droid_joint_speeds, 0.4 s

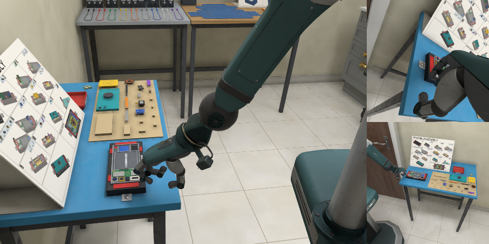R joints -82 27 127 -11 0, 117 484 39, 0 0 -100, 15 99 0, 21, tips 17 21 107, 17 72 108, 7 43 74. Torso joints 600. Base. Camera -410 404 542, 85 5 -53, 8 -100 3

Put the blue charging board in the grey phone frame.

[0.00, 0.00, 0.00, 0.00, 0.00, 0.77, 0.000, 0.000, 0.000, 0.000, 0.000, 0.000, 0.000, 0.000, 0.000, 0.000, 0.327, 0.015, 0.230]
